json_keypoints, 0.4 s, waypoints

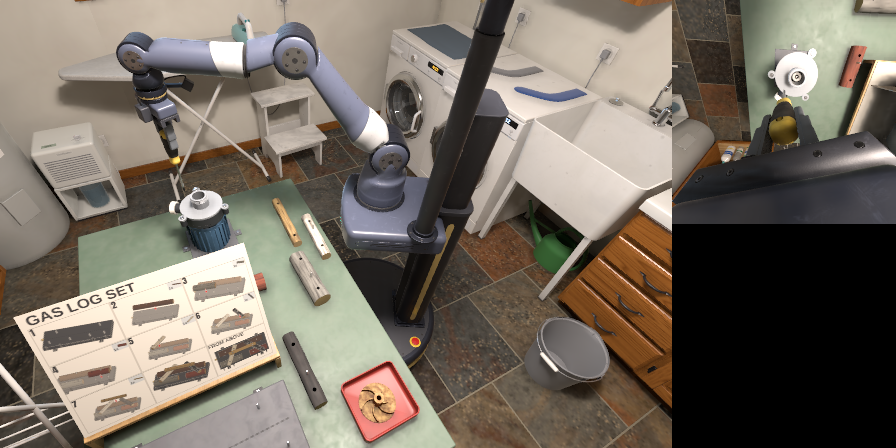R 643 73 1162, 0 1 -100, -76 65 1, 31. Base. Camera 197 848 1724, 0 -68 -74, -100 -4 5
{"arm": {"points": [643.5, 72.6, 1281.6, 662.9, 56.8, 1161.4, 623.8, 90.1, 1161.7]}, "base": [0.0, 0.0, 0.000]}

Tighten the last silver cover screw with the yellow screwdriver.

{"arm": {"points": [639.6, 52.0, 1276.9, 659.4, 56.3, 1156.8, 618.6, 48.2, 1157.0]}, "base": [0.2, 0.4, -0.001]}
